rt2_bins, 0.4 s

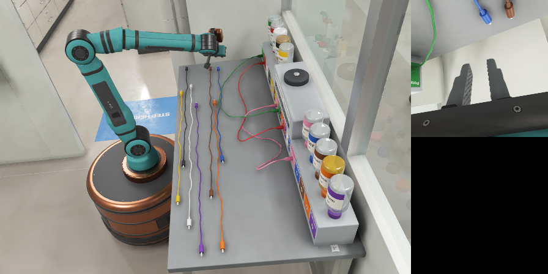R 507 303 118, 11 72 -68, -99 14 -1, 22. Camera 733 -1285 1031, -16 72 -68, 99 12 -11

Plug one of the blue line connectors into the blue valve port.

0 124 128 93 128 127 162 204
